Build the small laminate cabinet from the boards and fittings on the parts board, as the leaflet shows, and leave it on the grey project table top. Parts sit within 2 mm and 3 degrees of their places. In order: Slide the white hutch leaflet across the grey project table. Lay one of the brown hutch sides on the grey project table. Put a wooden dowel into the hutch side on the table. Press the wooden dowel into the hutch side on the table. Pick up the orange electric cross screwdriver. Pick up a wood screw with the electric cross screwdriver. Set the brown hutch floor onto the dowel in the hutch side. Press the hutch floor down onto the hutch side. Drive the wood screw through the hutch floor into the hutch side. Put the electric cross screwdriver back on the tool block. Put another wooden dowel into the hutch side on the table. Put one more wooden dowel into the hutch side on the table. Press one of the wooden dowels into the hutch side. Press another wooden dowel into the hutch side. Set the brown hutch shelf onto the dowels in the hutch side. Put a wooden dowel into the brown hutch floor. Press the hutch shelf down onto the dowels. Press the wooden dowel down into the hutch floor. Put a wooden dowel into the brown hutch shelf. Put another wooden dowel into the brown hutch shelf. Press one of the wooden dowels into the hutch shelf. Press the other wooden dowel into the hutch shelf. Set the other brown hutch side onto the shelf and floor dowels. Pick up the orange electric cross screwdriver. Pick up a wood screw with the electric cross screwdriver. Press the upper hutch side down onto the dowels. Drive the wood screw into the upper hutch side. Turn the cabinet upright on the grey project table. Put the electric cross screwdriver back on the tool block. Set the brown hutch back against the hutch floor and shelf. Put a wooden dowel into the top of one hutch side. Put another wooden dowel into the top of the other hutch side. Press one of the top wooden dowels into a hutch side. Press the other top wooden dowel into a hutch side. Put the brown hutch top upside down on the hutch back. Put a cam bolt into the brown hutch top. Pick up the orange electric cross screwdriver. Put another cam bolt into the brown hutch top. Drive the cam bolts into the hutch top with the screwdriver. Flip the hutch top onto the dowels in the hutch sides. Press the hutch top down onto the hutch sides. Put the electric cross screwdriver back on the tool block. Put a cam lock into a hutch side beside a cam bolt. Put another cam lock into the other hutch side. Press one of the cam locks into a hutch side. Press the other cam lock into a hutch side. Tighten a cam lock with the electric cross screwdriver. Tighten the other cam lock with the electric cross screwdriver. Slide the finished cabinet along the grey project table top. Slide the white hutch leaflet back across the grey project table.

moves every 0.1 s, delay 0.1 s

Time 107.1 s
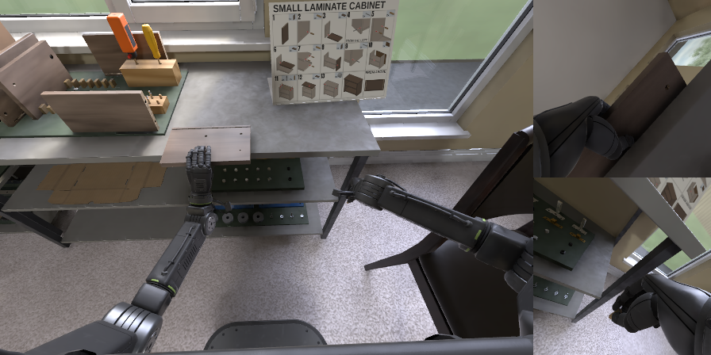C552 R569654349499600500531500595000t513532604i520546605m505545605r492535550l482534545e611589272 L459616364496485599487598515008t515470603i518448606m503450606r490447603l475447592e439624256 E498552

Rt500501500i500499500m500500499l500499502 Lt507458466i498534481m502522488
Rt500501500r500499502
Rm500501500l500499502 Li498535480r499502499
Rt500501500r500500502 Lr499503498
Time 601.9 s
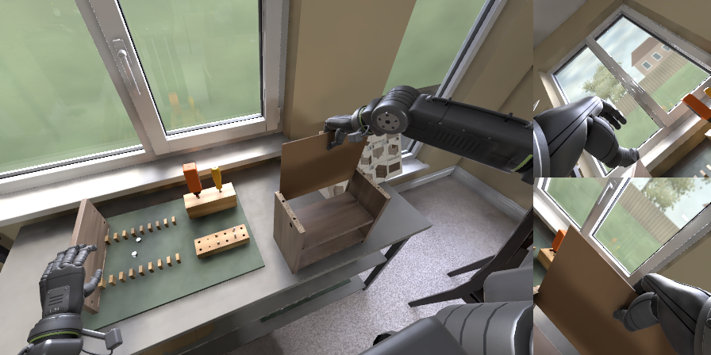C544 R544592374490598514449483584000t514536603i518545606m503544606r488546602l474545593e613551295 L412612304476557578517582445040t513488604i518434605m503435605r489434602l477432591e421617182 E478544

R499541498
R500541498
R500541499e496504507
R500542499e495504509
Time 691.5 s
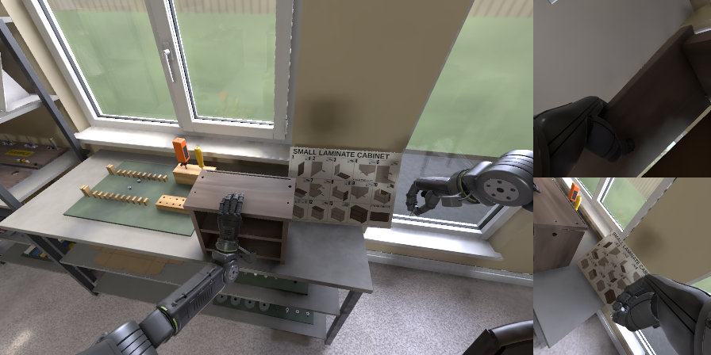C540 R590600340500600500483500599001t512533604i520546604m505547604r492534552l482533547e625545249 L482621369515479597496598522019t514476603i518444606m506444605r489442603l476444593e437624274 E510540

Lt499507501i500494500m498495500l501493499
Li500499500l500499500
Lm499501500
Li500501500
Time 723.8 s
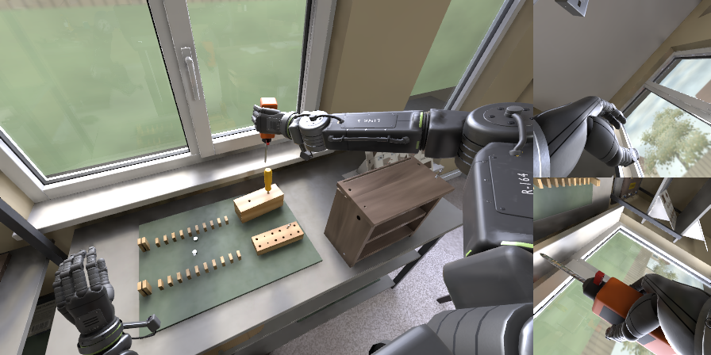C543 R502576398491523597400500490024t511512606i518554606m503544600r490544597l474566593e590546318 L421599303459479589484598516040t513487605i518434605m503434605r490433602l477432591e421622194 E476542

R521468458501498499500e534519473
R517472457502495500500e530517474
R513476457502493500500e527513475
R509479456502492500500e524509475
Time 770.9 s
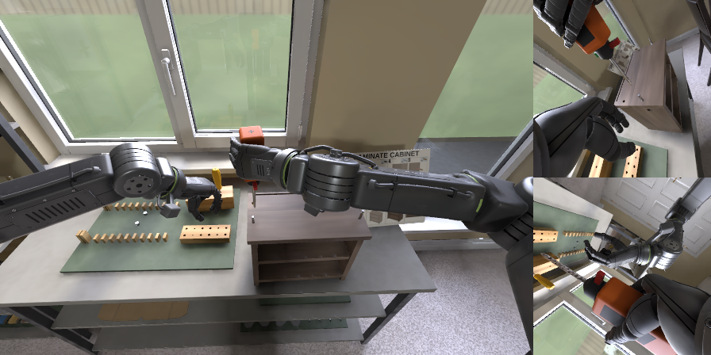C540 R495564347484522596402505483030t509508606i518556608m503544600r490544598l474566593e598559298 L470600338500600500430500428022t512478605i520443605m505443605r492466555l482467550e391560281 E498540

R566477507499510502500e541483463 L573499507501505500500
R566482506499511501500e540489460 L572499507501505500500
R567488505499512501500e538495457 L570499506501505500500
R567492503499512501500e534497455 L570499506501505500500
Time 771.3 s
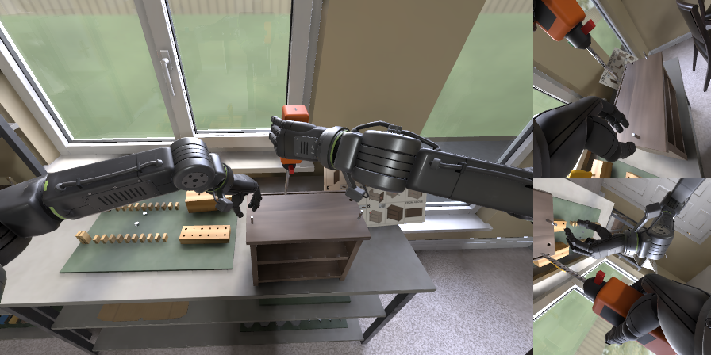C540 R515556350494523597400503493030t509508606i518556608m503544600r490544598l474566593e610553286 L493600340499600499426499433022t512478605i520443605m505443605r492466555l482467550e406560295 E498540

R568497501500512501500e532500452 L570499507501505499500
R568501499500511501500e528500450 L571499507501505499500
R567506498501511500500 L570499507501505499500
R565511497501511499500 L566499506501504499500e563496512
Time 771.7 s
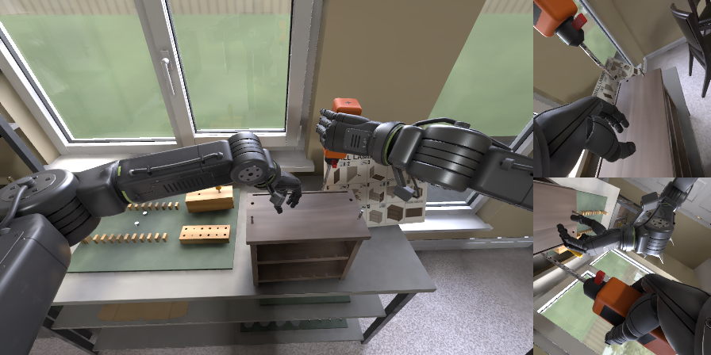C540 R538554351506523597400501506030t509508606i518556608m503544600r490544598l474566593e622552270 L516600343499600499422499437022t512478605i520443605m505443605r492466555l482467550e427560305 E498540

R559521495501511499500 L547499504501503499500e547496507
R551527494500510499500 Le526498503
R534526495500507499500
R517519497
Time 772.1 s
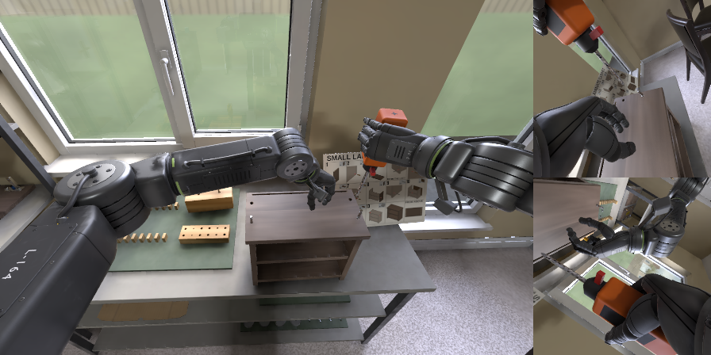C540 R559560350518522596402501518030t509508606i518556608m503544600r490544598l474566593e627554254 L533600345499600499420499440022t512478605i520443605m505443605r492466555l482467550e443559308 E498540

R505513498 L498499499
R501509499
R500506499
L500499498
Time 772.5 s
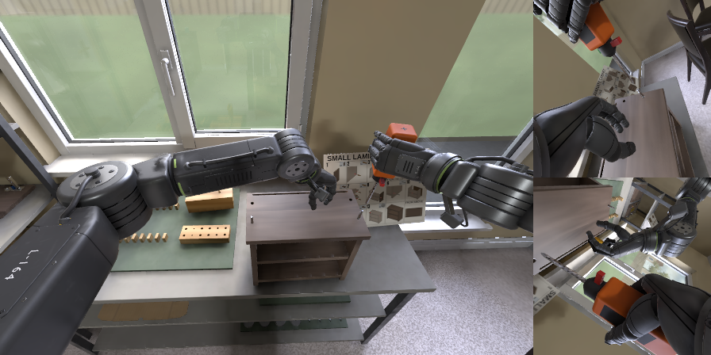C540 R564566349521522595402502521030t509508606i518556608m503544600r490544598l474566593e629555249 L534600345500600500420500440022t512478605i520443605m505443605r492466555l482467550e444559308 E498540

hold
hold
hold
hold
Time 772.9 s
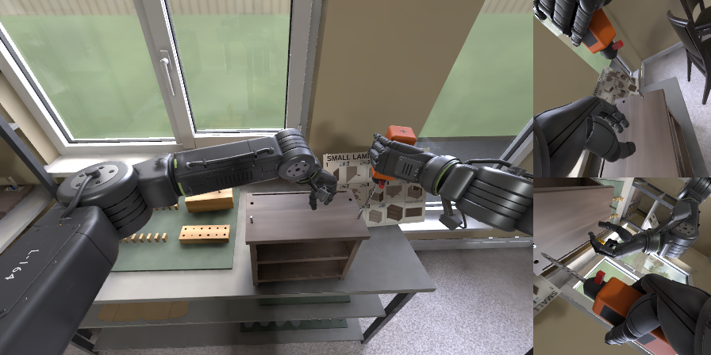C540 R564567350521522595402502521030t509508606i518556608m503544600r490544598l474566593e629555249 L534600345500600500420500440022t512478605i520443605m505443605r492466555l482467550e443559308 E498540

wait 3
L498499499
R497499498 L497499499
hold
hold
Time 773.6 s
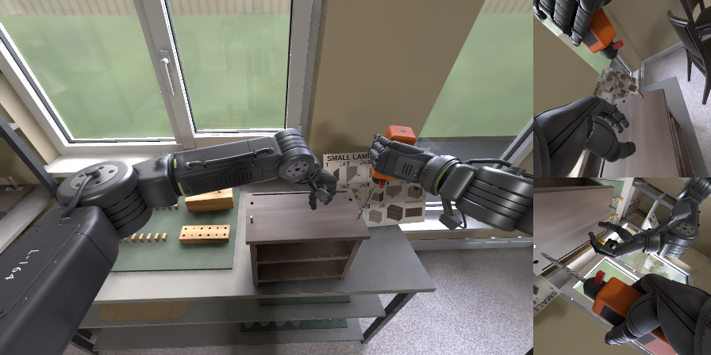C540 R564567350521522595402502521030t509508606i518556608m503544600r490544598l474566593e629555249 L534600345500600500420500440022t512478605i520443605m505443605r492466555l482467550e443559308 E498540

hold
L499499498
hold
hold
R498498499
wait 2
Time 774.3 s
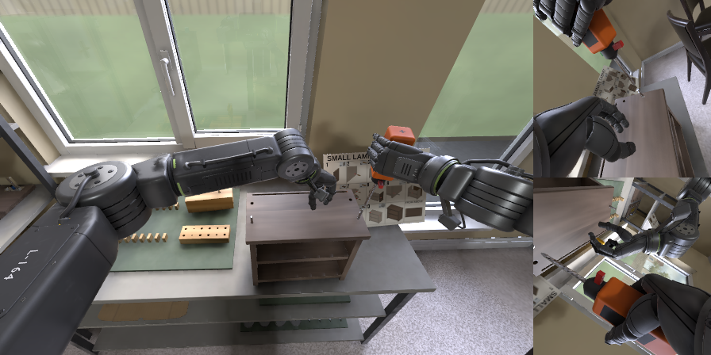C540 R564567350521522595402502521030t509508606i518556608m503544600r490544598l474566593e629555250 L534600345500600500420500440022t512478605i520443605m505443605r492466555l482467550e443559308 E498540

hold
R498502500499500500500
R498506502498500500500
R497508504498500499500
R497508504498500499500
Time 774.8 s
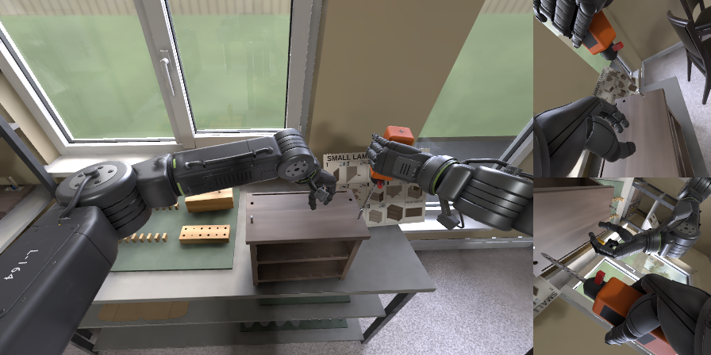C540 R564568350521523595402502521030t509508606i518556608m503544600r490544598l474566593e628555250 L534600345500600500420500440022t512478605i520443605m505443605r492466555l482467550e443559308 E498540

R497506503
hold
R498500499499500500500
hold
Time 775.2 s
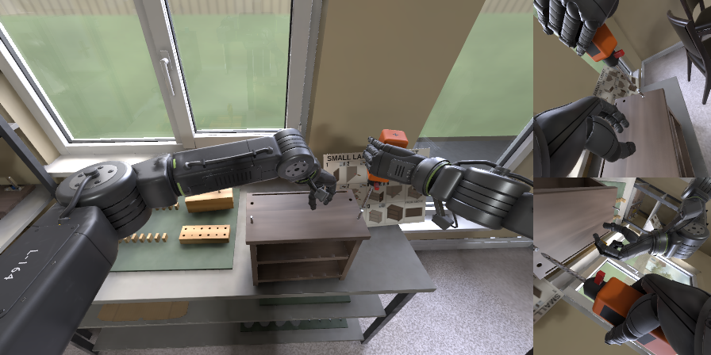C540 R563570352521524595402503521030t509508606i518556608m503544600r490544598l474566593e628556252 L534600345500600500420500440022t512478605i520443605m505443605r492466555l482467550e443559308 E498540

hold
hold
R499499497
R499500497499500499500
hold
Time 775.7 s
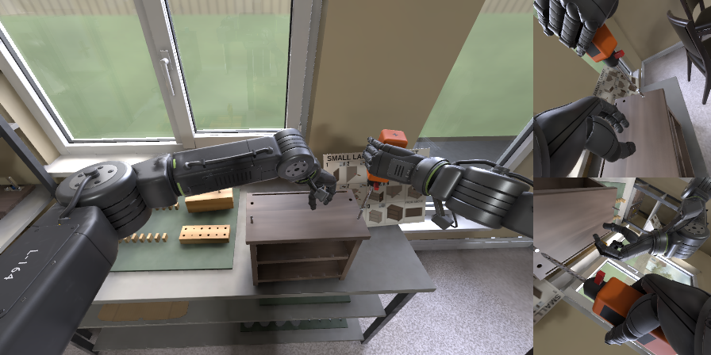C540 R563570352521525595402503521030t509508606i518556608m503544600r490544598l474566593e628556252 L534600345500600500420500440022t512478605i520443605m505443605r492466555l482467550e443559308 E498540

R498499497
hold
hold
hold
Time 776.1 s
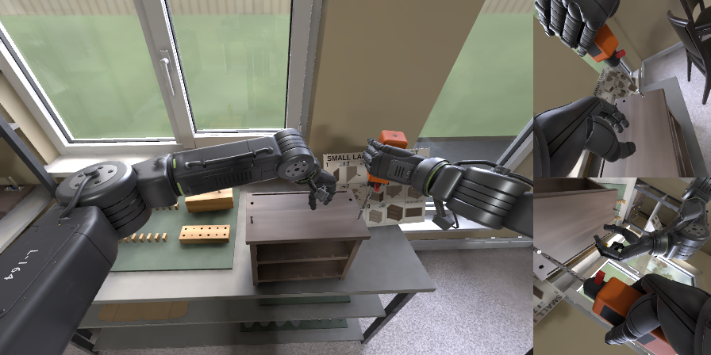C540 R563571351522525594402504521030t509508606i518556608m503544600r490544598l474566593e628556252 L534600345500600500420500440022t512478605i520443605m505443605r492466555l482467550e443559308 E498540

R499499499
hold
R499500498
R499501498
hold
R499501499
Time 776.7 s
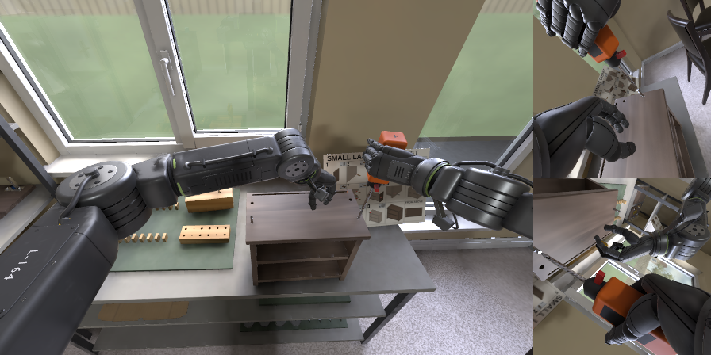C540 R563571351522525594402504521030t509508606i518556608m503544600r490544598l474566593e628556252 L534600345500600500420500440022t512478605i520443605m505443605r492466555l482467550e443559308 E498540

hold
R498500498
R498500498
hold
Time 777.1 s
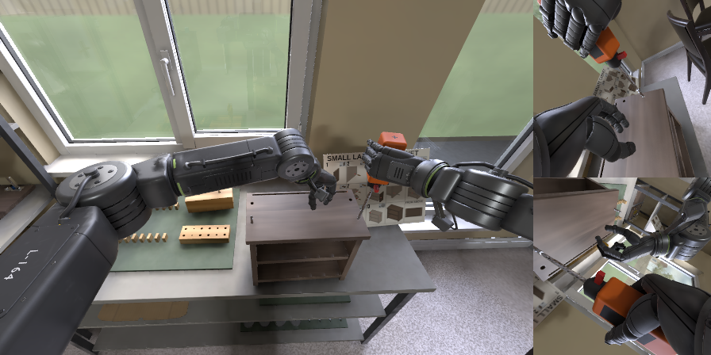C540 R563572351522525594402504521030t509508606i518556608m503544600r490544598l474566593e628556252 L534600345500600500420500440022t512478605i520443605m505443605r492466555l482467550e443559308 E498540

hold
R499499497
R499499496501500500500
hold
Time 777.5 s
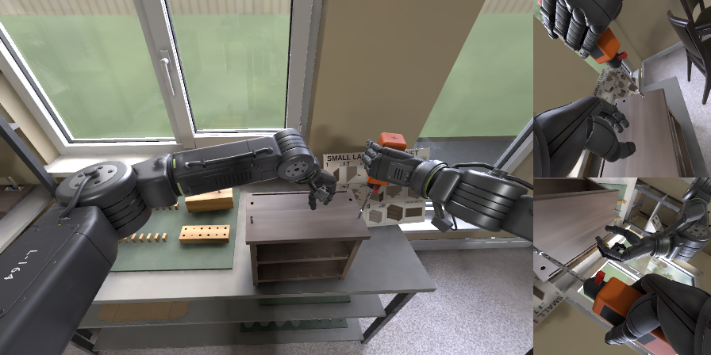C540 R563572351522525594402504521030t509508606i518556608m503544600r490544598l474566593e628556252 L534600345500600500420500440022t512478605i520443605m505443605r492466555l482467550e443559308 E498540

R498499496
R498499497501500500500
hold
hold
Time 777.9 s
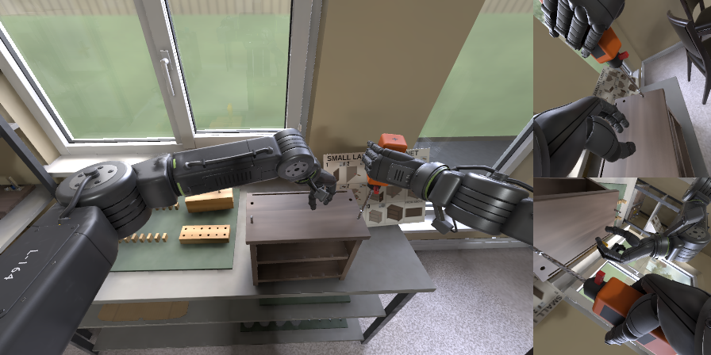C540 R563572350522524595402504521030t509508606i518556608m503544600r490544598l474566593e628556252 L534600345500600500420500440022t512478605i520443605m505443605r492466555l482467550e443559308 E498540

R499499498
hold
hold
hold
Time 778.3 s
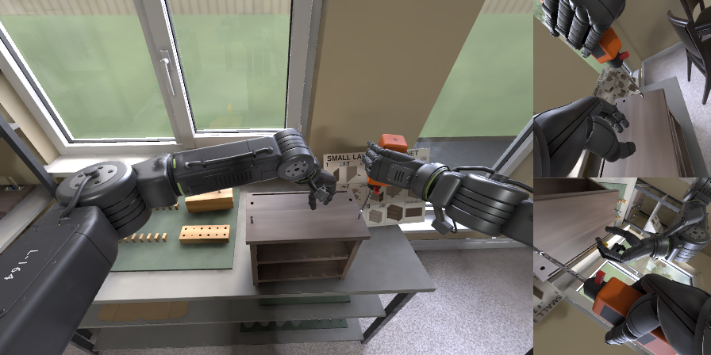C540 R563572350522524595402504521030t509508606i518556608m503544600r490544598l474566593e628556251 L534600345500600500420500440022t512478605i520443605m505443605r492466555l482467550e443559308 E498540

R498500498
hold
R498501499
hold
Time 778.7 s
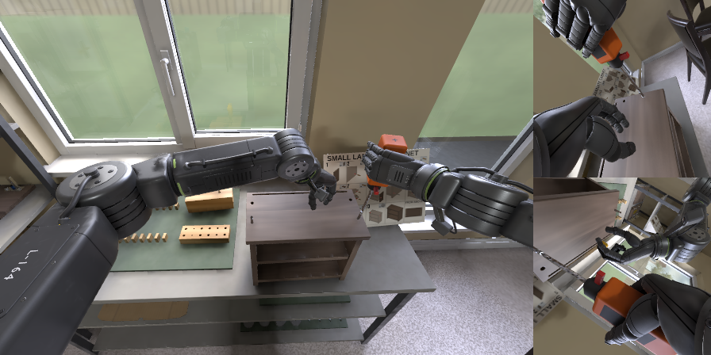C540 R563572350522524595402504521030t509508606i518556608m503544600r490544598l474566593e628556251 L534600345500600500420500440022t512478605i520443605m505443605r492466555l482467550e443559308 E498540

R499501499
hold
R500502499
hold
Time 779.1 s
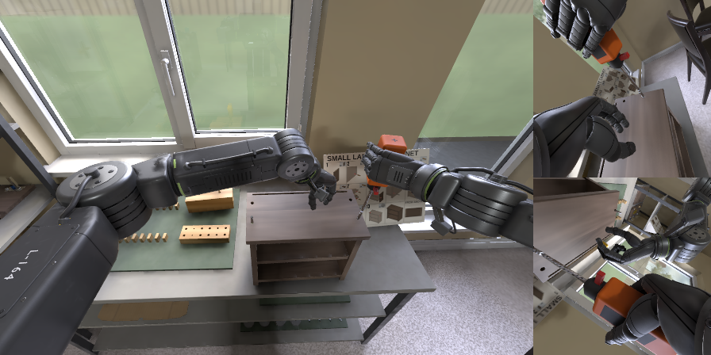C540 R563572350522524595402504521030t509508606i518556608m503544600r490544598l474566593e628556252 L534600345500600500420500440022t512478605i520443605m505443605r492466555l482467550e443559308 E498540

R499503500
hold
hold
R499502500
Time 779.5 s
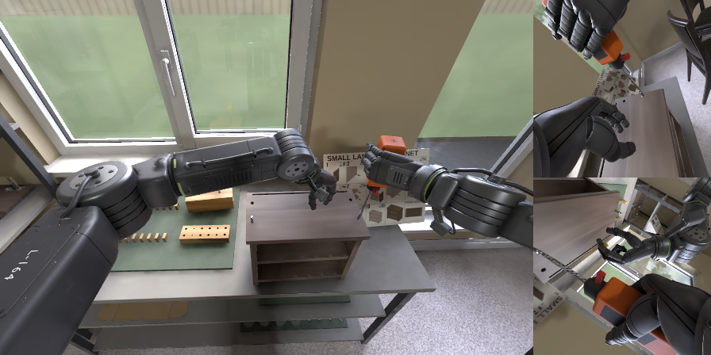C540 R563573350521524595402504521030t508508606i518556608m503544600r490544598l474566593e628556252 L534600345500600500420500440022t512478605i520443605m505443605r492466555l482467550e443559308 E498540

R500502500
hold
R501503500
hold
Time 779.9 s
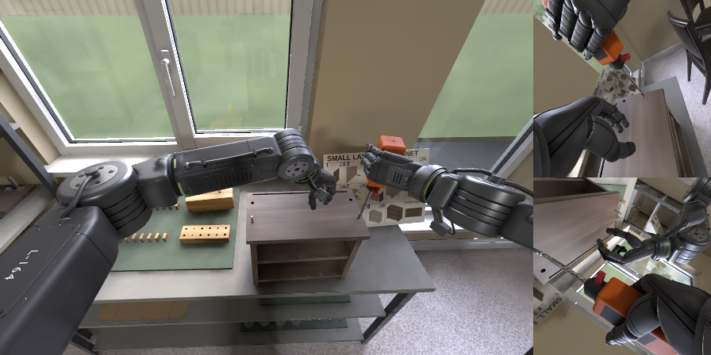C540 R563573350521524595402504521030t508508606i518556608m503544600r490544598l474566593e629556252 L534600346500600500420500440022t512478605i520443605m505443605r492466555l482467550e444560308 E498540

R500504501
R500504501
hold
R500505501
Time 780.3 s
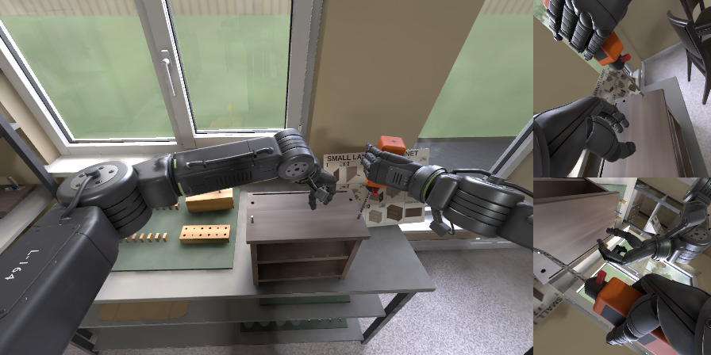C540 R563573351521524595402503521029t507508606i517556608m503544600r490544598l474566593e629556252 L534600346500600500420500440022t512478605i520443605m505443605r492466555l482467550e444560308 E498540

hold
R501506501
hold
R501506501
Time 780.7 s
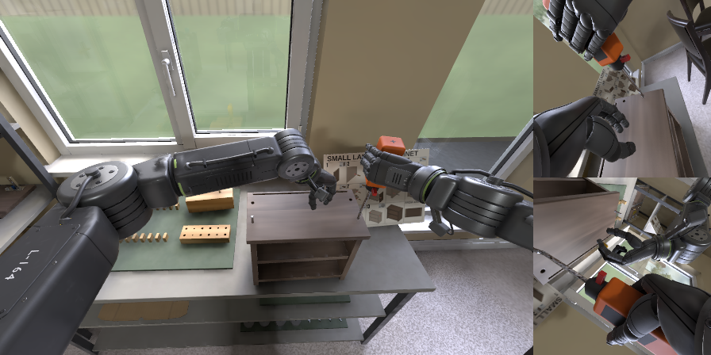C540 R563573351521524595402503521029t507509606i517557608m503544600r490544598l474566593e629557253 L534600346500600500420500440022t512478605i520443605m505443605r492466555l482467550e444560309 E498540

hold
R501507501
hold
hold
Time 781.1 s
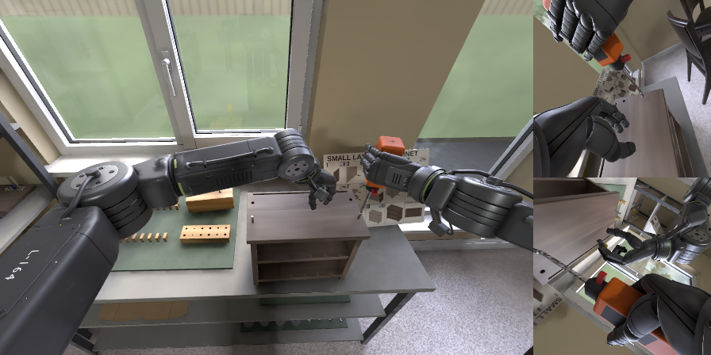C540 R563573351521524595402503521030t507509606i517557608m503545600r490544598l474566593e629557253 L534600346500600500420500440022t512478605i520443605m505443605r492466555l482467550e444560309 E498540

R502508501
hold
R502509502t500515500
Rt500514501
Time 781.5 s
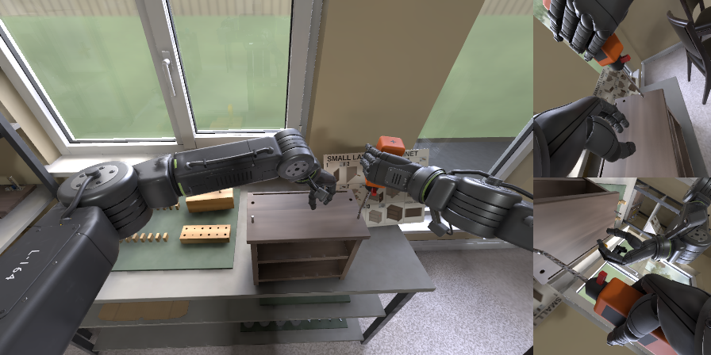C540 R563573351521524595402503521029t506509606i517557608m503545600r490544598l474566593e629557253 L534600346500600500420500440022t512478605i520443605m505443605r492466555l482467550e444560309 E498540

R503511502t500513501i500484497
R503511503t500514501
R503512503
hold
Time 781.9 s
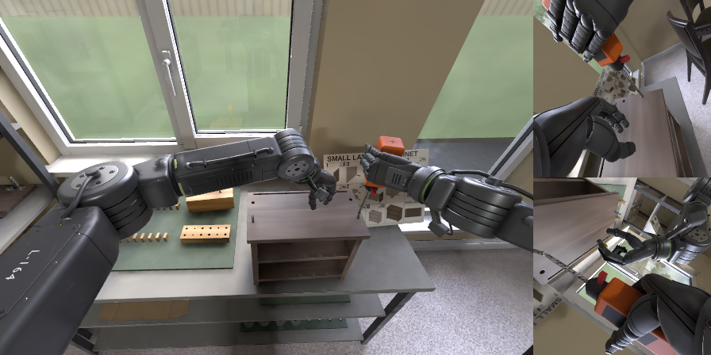C540 R563573351521524595402503521039t505501605i517559608m503545601r490545598l474567593e629557254 L534600346500600500420500440022t512478605i520443605m505443605r492466555l482467550e444560310 E498540

R503512504
hold
hold
hold
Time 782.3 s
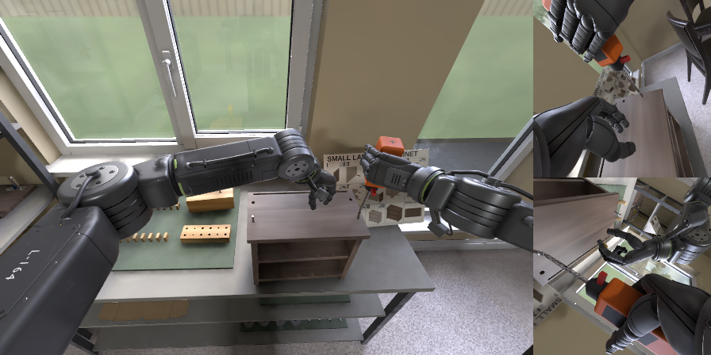C540 R563573351521524595402503521038t504502605i517559608m503545601r490545598l474567593e629557254 L534600346500600500420500440022t512478605i520443605m505443605r492466555l482467550e444560310 E498540

hold
hold
hold
hold
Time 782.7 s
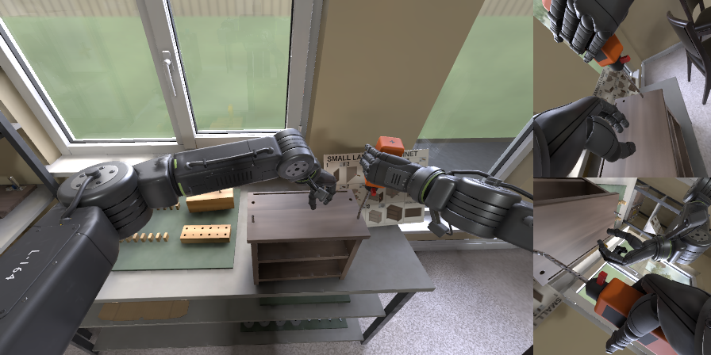C540 R563573351521524595402503521038t504502605i517559608m503545601r490545598l474567593e629557254 L534600346500600500420500440022t512478605i520443605m505443605r492466555l482467550e444560310 E498540

hold
R503510504
R503507504
R502495503
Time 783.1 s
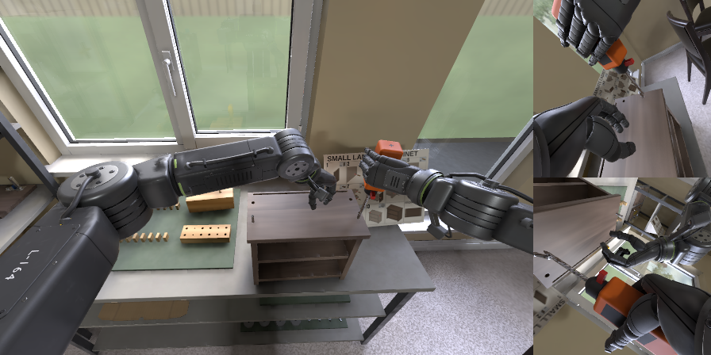C540 R563576351522525594402504521038t506502606i518559608m503545601r490545598l474566593e629557253 L534600346500600500420500440022t512478605i520443605m505443605r492466555l482467550e444560309 E498540

R499488497t499519501l500498500
R497487494
R497487495i499482497
R499488498t498518501
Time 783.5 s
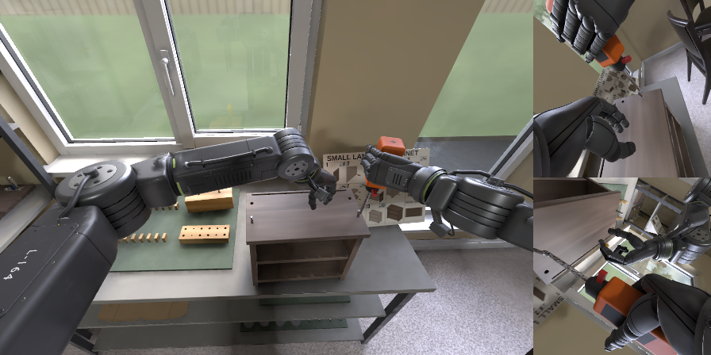C540 R563573350522524595402504521037t506503606i518560609m503545601r490545598l474565593e628556252 L534600345500600500420500440022t512478605i520443605m505443605r492466555l482467550e443559308 E498540

R500486499l499500500
R500485498
R499484497
R498487496
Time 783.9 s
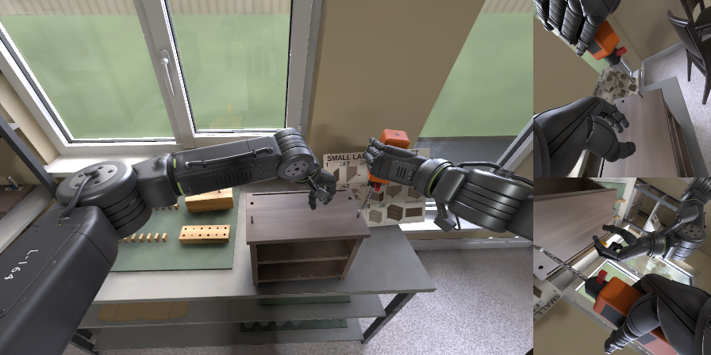C540 R563569350522524595402504521040t506501606i518562609m503545601r490545598l474566593e628556251 L534600345500600500420500440022t512478605i520443605m505443605r492466555l482467550e443559307 E498540

R498491497
hold
hold
hold
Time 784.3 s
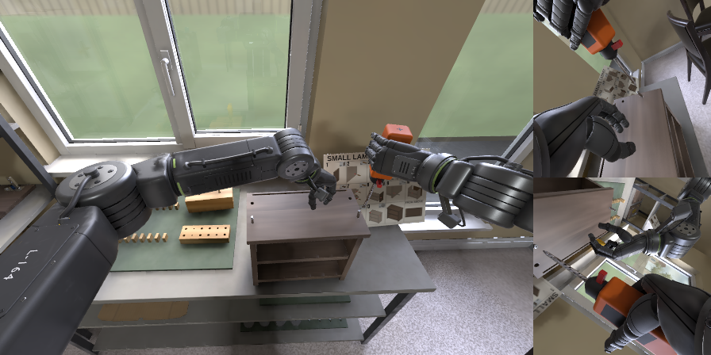C540 R563567350522524595402504521039t506502606i518562609m503545601r490545598l474566593e628555251 L534600345500600500420500440022t512478605i520443605m505443605r492466555l482467550e443559308 E498540

hold
hold
hold
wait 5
R494501498501500498500
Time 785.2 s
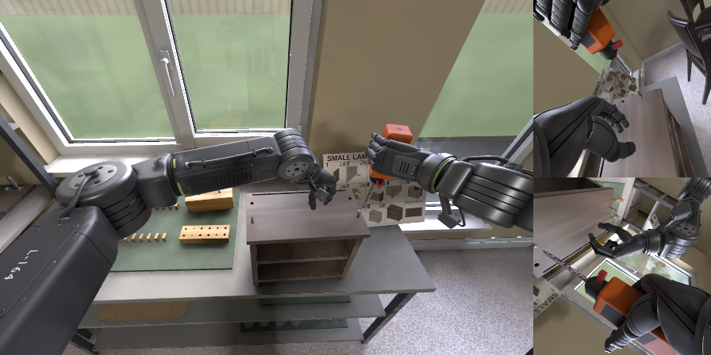C540 R563567350522524595402504521039t506502606i518562609m503545601r490545598l474566593e628555251 L534600345500600500420500440022t512478605i520443605m505443605r492466555l482467550e443559308 E498540

R491503497502500495500
R488505496503501493500
R488505496504501493500
R487505496504501493500
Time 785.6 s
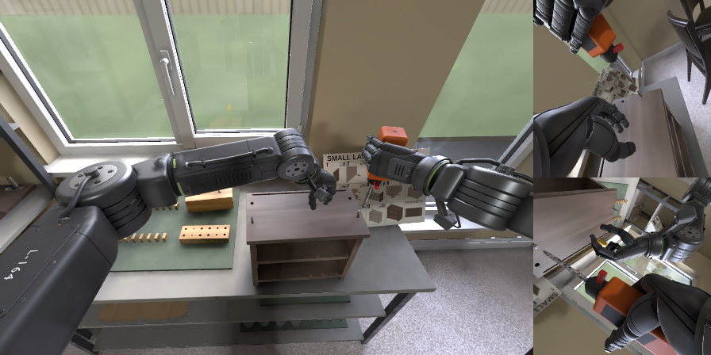C540 R561568349523521595403507522039t506502606i518562609m503545601r490545598l474566593e628556253 L534600345500600500420500440022t512478605i520443605m505443605r492466555l482467550e443559308 E498540

R487506496504500493500
R487506496503500492500
R488505496503500493500
R491503497502500495500
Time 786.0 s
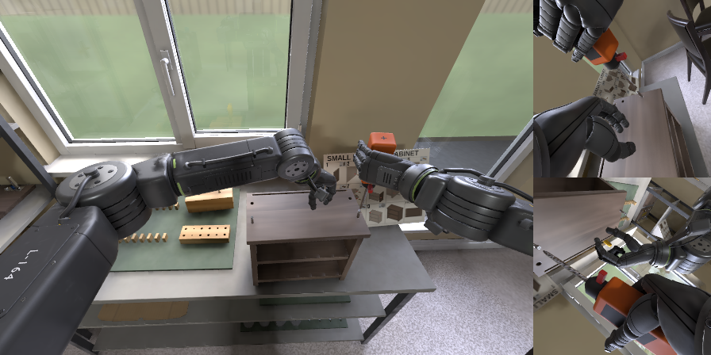C540 R558570349525514596404514523039t506502606i518562609m503545601r490545598l474566593e627557256 L534600345500600500420500440022t512478605i520443605m505443605r492466555l482467550e443559308 E498540

hold
R497500498
R498499498
hold
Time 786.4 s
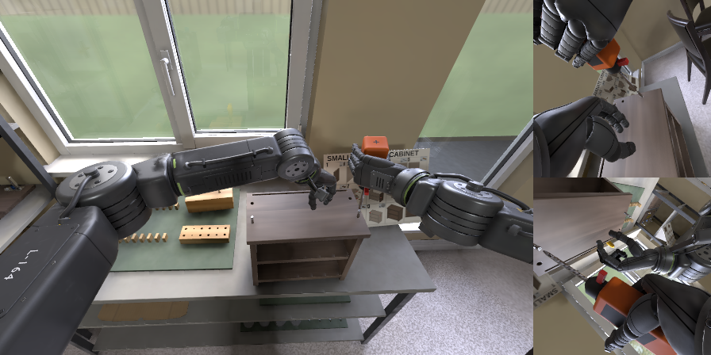C540 R556571348525511596404518523039t506502606i518562609m503545601r490545598l474566593e627558258 L534600345500600500420500440022t512478605i520443605m505443605r492466555l482467550e443559308 E498540

hold
R499500498501500499500
R499501497
hold
R499501497
R499501498
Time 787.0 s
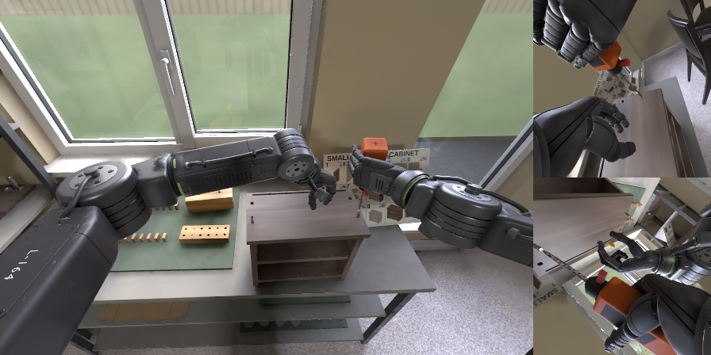C540 R556571348526510596405519523039t506502606i518562609m503545601r490545598l474566593e627558258 L534600345500600500420500440022t512478605i520443605m505443605r492466555l482467550e443559308 E498540

hold
R499501499
R499501499
hold
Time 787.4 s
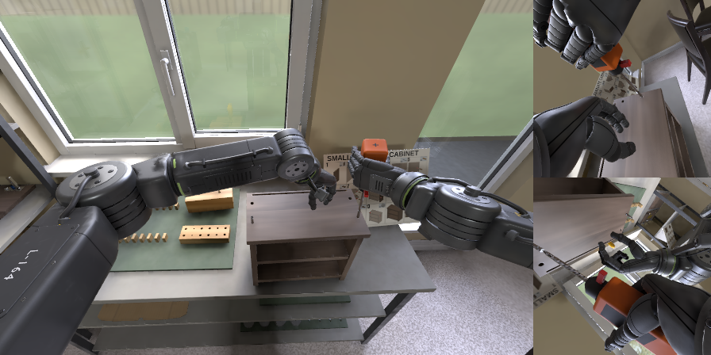C540 R556572348526510596405519523038t506502606i518562609m503545601r490545598l474566593e627558257 L534600345500600500420500440022t512478605i520443605m505443605r492466555l482467550e443559308 E498540

R499500499
R501499499500500501500
R503499500500500502500
R506498501499500504500
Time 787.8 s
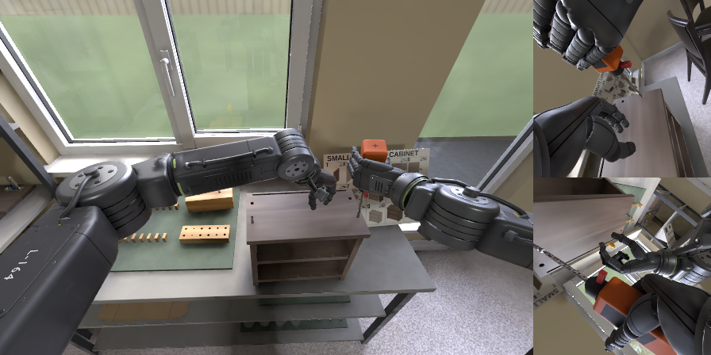C540 R556572348525510596405518523038t506502606i518562609m503545601r490545598l474566593e627558258 L534600345500600500420500440022t512478605i520443605m505443605r492466555l482467550e443559308 E498540

R508498502498500505500
R510497502498499506500
R511498503498499507500
R512498503498499507500
